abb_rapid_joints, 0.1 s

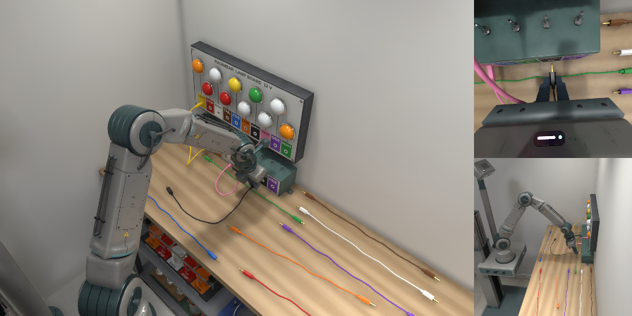R joints -30 31 -29 105 26 30 -14, 624 62 49, 33 0 -94, 1 -100 0, 12. Torso joints 454. Base. Camera -47 -486 960, 54 50 -68, 69 -72 1
MoveAbsJ [-29.8,31.1,-29.4,105.1,25.7,29.7,-14.4], vmax, fine, tool0;
g_MoveTo 12.3;
Set_torso [453.9];
Set_base [0.0,0.0,0.0];

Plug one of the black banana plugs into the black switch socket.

MoveAbsJ [-29.2,31.7,-28.6,105.5,26.3,28.6,-15.0], vmax, fine, tool0;
g_MoveTo 0.3;
Set_base [-0.1,0.0,0.0];
